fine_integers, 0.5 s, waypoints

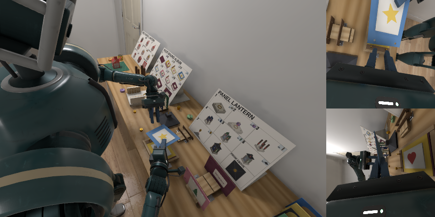R 353 42 141, 48 86 -14, 15 -24 -96, 4. L 360 194 133, -5 -58 -81, -99 -8 12, 22. Base. Camera 164 -336 714, 31 69 -66, 93 -35 7
35299,4202,14119,-17275,2308,-5581,394,35992,19389,13341,19483,-17247,4996,2186,0,0,0

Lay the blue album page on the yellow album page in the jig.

35133,3151,8170,-16802,3963,-5071,0,35094,18511,9776,20869,-18441,4845,2186,-20,6,0
